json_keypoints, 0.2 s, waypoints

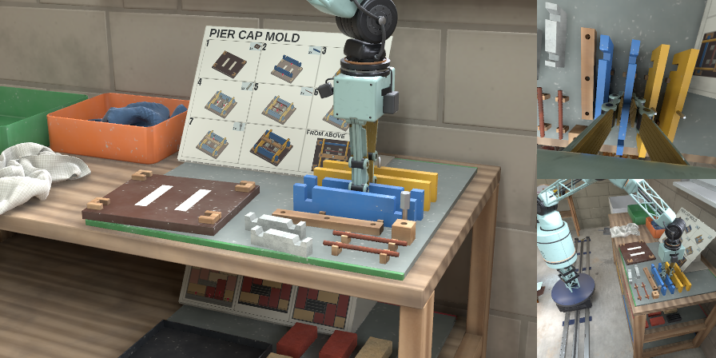R 275 -968 43, 0 0 -100, 81 -58 0, 13. Base. Camera -1164 -519 603, 93 -17 -33, -19 -98 -2
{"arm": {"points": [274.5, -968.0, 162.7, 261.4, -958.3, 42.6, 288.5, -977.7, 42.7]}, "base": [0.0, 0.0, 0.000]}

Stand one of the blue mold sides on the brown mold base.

{"arm": {"points": [274.4, -967.6, 170.2, 266.8, -961.7, 50.1, 283.0, -973.4, 50.2]}, "base": [0.1, 0.2, 0.000]}
